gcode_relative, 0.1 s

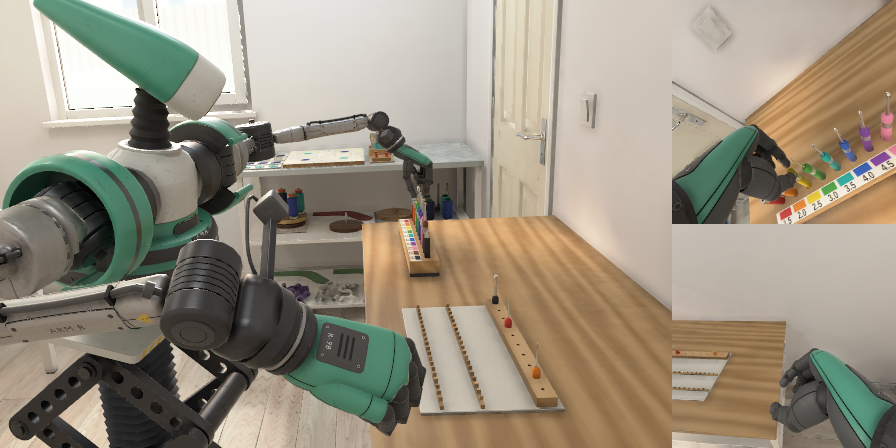R 512 -387 210, 1 60 -80, 100 -3 -1, 13, tips 15 27 124, 15 67 126, 6 44 74, -10 41 66, -21 39 60. L 431 689 144, 0 0 -100, -98 -21 0, 1, tips 15 -35 125, 16 -58 125, 6 -44 74, -10 -40 66, -22 -39 59. Base. Camera 603 -880 522, -24 93 -28, 97 24 -5

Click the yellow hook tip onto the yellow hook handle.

T2 G91 G1 X0.6 Y1.1 Z-0.8 A0.0 B0.0 C0.0 S0.4
T2 M100 (thumb) 0.0 -3.5 -1.0
T2 M100 (index) 0.0 3.1 -1.0
